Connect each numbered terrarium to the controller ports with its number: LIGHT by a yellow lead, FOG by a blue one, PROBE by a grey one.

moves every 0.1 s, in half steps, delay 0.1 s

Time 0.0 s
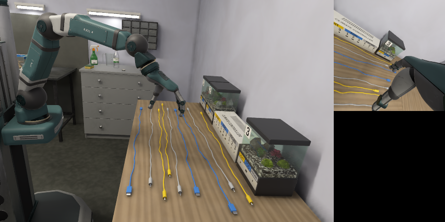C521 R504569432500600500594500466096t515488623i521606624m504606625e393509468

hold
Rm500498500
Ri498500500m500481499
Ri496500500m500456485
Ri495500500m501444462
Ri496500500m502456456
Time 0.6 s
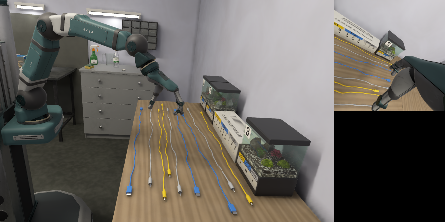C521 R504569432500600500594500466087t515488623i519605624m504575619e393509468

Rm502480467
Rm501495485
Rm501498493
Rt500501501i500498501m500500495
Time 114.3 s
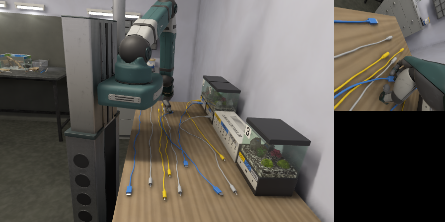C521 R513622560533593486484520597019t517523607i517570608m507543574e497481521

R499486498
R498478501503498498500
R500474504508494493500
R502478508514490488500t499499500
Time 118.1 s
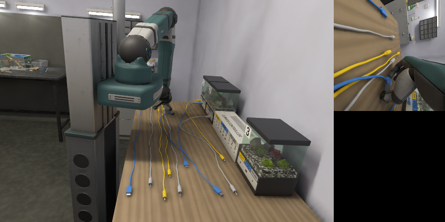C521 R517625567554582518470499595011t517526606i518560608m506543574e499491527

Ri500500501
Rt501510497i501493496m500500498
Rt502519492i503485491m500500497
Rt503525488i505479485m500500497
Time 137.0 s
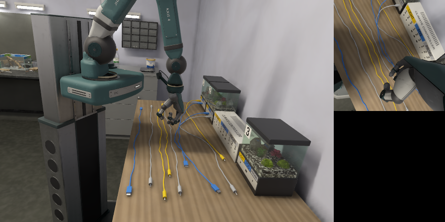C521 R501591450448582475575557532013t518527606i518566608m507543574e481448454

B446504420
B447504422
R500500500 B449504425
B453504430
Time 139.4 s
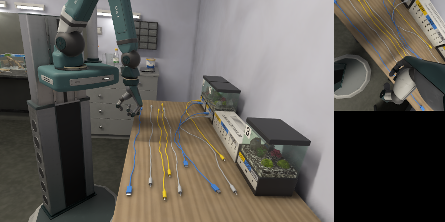C521 R461591469444582486580557517013t518527606i518566608m507543574e439449476

B499501575
B499501578
B499501581
B500501584
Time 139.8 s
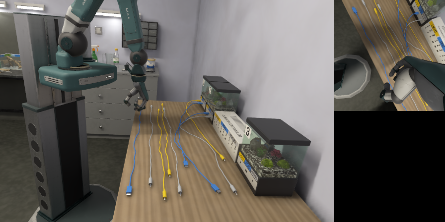C521 R466591484448582475575557532013t518527606i518566608m507543574e443449487

B499501585
B499501585
B499501586
B499501586
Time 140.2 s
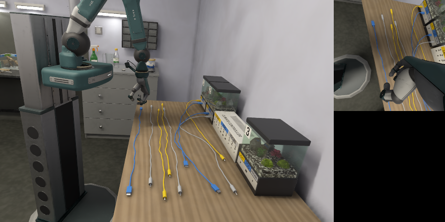C521 R467591506457582462563557552013t518527606i518566608m507543574e444449501

B499501585
B499501584
B499501583
B499502580
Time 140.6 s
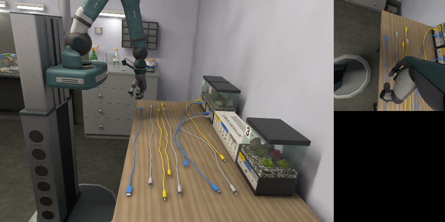C521 R463591525468582452548557566013t518527606i518566608m507543574e442449514

B499502577
B499502574
B498502570
B499502566
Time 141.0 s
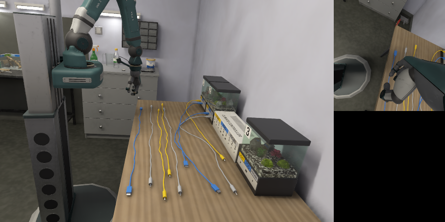C521 R455591541480582446532557575013t518527606i518566608m507543574e437449526

B499502561
B499502556
B499502550
B499502545
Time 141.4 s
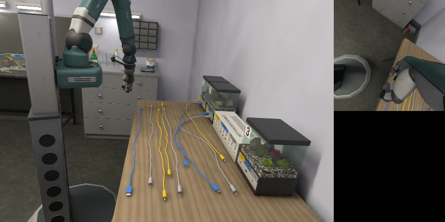C521 R446591552490582444518557580013t518527606i518566608m507543574e431449534

B500502538
B500502532
B500502525
B499502518
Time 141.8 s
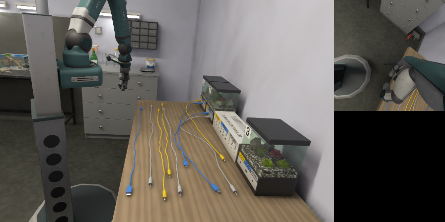C521 R440591558496582443509557581013t518527606i518566608m507543574e426449539

R500500498 B500502512
B500502506
hold
hold
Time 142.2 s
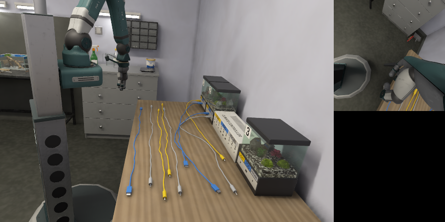C521 R438591559498582443507557582013t518527606i518566608m507543574e425449540

hold
R500504500 B500500500
R500516500e500516500
R500532500e498532498
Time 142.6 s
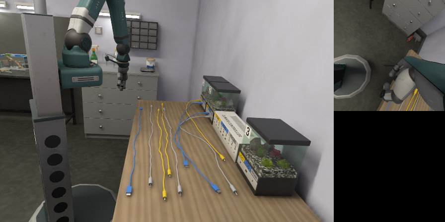C521 R438592559498582443507557582013t518527606i518566608m507543574e425449540

R500544500e500544500
R500550500e505548507
R500548500e505546507
R500542500e500542500
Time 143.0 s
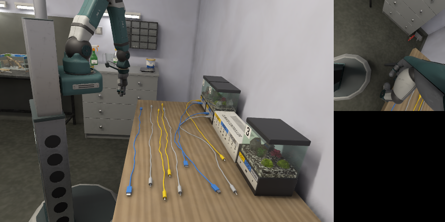C521 R438602559498582443507557582013t518527606i518566608m507543574e425457541

R500528500e492534488
R500512498e492516488
hold
R500500500
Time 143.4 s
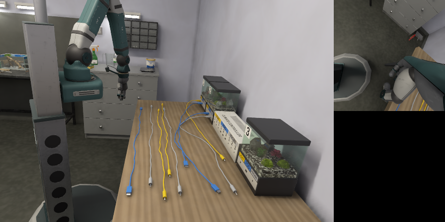C521 R438607559498582443507557582013t518527606i518566608m507543574e424464540

hold
hold
E498500
E485499
E460499
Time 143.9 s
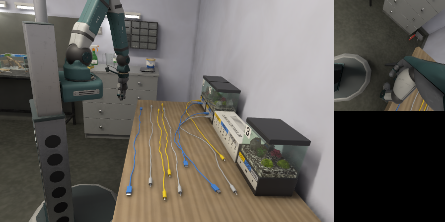C521 R438607559498582443507557582013t518527606i518566608m507543574e425464540

E429499
E398499
E372499
E352499
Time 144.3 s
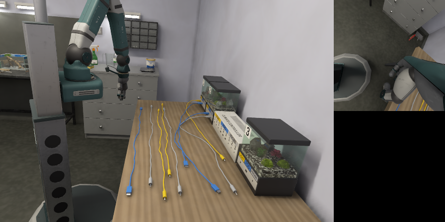C521 R438607559498582443507557582013t518527606i518566608m507543574e425464540

E340499
E337499
E342498
E357498
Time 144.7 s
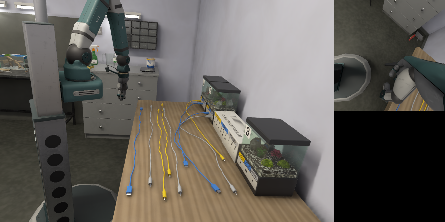C521 R438607559498582443507557582013t518527606i518566608m507543574e425464540

E379499
E408499
E442500
hold
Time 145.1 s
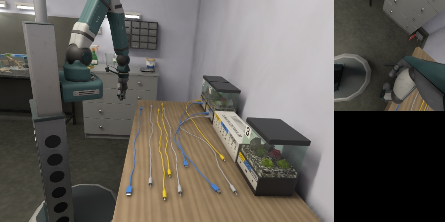C521 R438607559498582443507557582013t518527606i518566608m507543574e425464540

hold
hold
hold
hold
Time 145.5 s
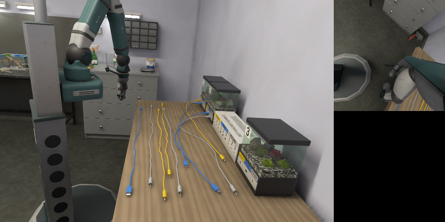C521 R438607559498582443507557582013t518527606i518566608m507543574e425464540

hold
R509500504502508498500
R521498509507520495500
R535498516514534491500
R546498522521546488500
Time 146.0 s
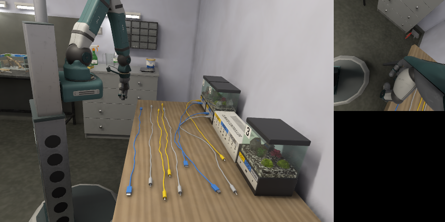C521 R441607560494584446516554583013t518527606i518566608m507543574e425464539

R556496527525552489500
R561496528527556488500
R563496528531556488500
R564498526533554489500
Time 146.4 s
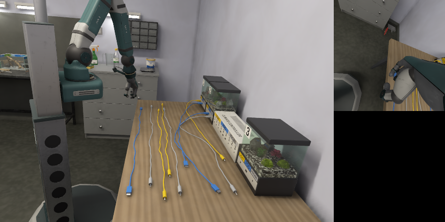C521 R452606567484593468552536578013t518527606i518566608m507543574e428464537

R564498526535554489500
R565500529537552492500
R565500529539550492500
R565502529541550493500
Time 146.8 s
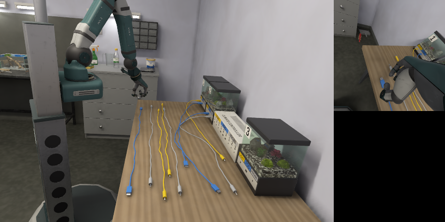C521 R466606575483599499581514557013t518527606i518566608m507543574e433466537

R565504529544548493500
R567508529546546494500
R567518531548544494500
R567528531550540497500
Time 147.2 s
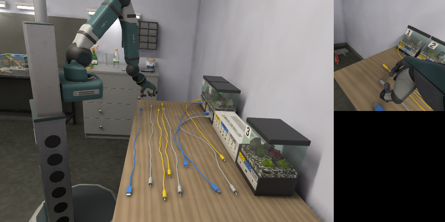C521 R480607583493593536596497527013t518527606i518566608m507543574e442472541

R565540531550536497500
R560544527548532498500
R545536518537524498500
R528524510525514499500
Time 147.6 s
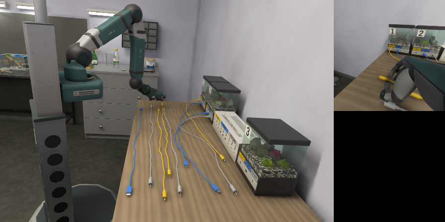C521 R493614591506575565600492500013t518527606i518566608m507543574e456489550

R515512505513506499500
R508506502506502499500
hold
R500502500500500500500
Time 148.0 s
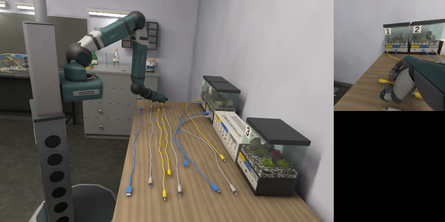C521 R497616592510569571599491494013t518527606i518566608m507543574e460496552

hold
hold
R512506511
R523514524
R525520526500498500500
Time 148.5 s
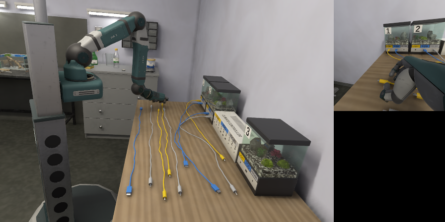C521 R498617594510569571599491495013t518527606i518566608m507543574e460497552

R520524521
R512524511
R505522503
R502518500
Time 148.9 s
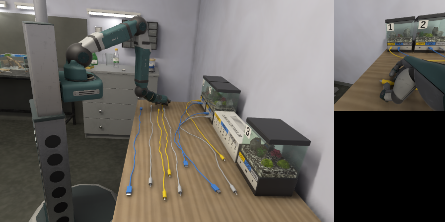C521 R502622598509569571600491495013t518527606i518566608m507543574e462502555

R500514498
hold
R500502500
R500502500m499501500
